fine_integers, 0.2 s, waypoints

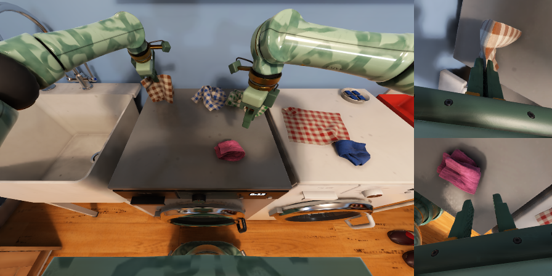R 479 -129 996, 0 1 -100, 84 -55 0, 31. L 732 217 993, 44 -1 -90, -90 -7 -44, 3. Base. Head 0 52. Camera 171 0 1296, 62 0 -79, 0 -100 0
47878,-12896,99572,-27573,-14922,-102,3092,73243,21731,99344,-20448,19084,-4772,295,0,0,0,10,9020

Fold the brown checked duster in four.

47864,-12900,99575,-27568,-14920,-99,3092,72771,22043,98341,-19543,19477,-5129,144,-3,-6,-1,39,9017
